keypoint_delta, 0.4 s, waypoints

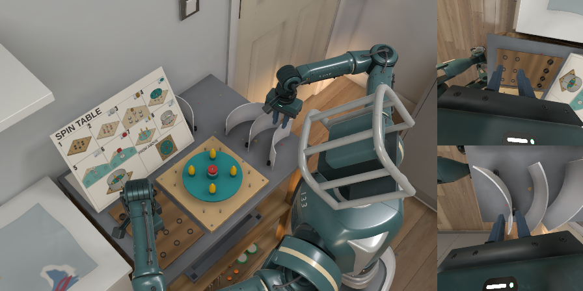R 231 1157 980, 0 100 0, -84 0 54, 24. L -168 1113 548, 0 100 0, -65 0 76, 31. Base. Camera 1282, 2 80 60, 100 -2 0

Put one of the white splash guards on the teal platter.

R496508499499500499501500501 L488502489502501498502500498 B500500500
